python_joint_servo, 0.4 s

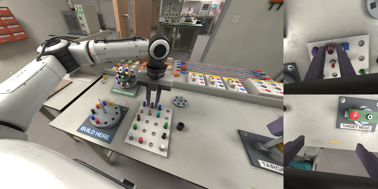R joints 128 59 -89 114 -57 111 -118, 334 -262 203, 0 0 -100, 0 -100 0, 128. L joints 97 28 -88 98 97 -95 74, 449 93 35, 0 0 -100, 5 -100 0, 27. Torso joints 309. Base. Head 21 43. Camera 147 30 383, 68 27 -68, 36 -93 0
right.servo_j([2.237, 1.030, -1.558, 1.994, -0.990, 1.940, -2.064])
right.gripper.move(0.128)
left.servo_j([1.688, 0.488, -1.529, 1.715, 1.688, -1.650, 1.286])
left.gripper.move(0.027)
torso.move(0.309)
base.move(0.000, 0.000, 0.000)
head.move(0.372, 0.751)

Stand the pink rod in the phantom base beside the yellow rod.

left.gripper.move(0.006)
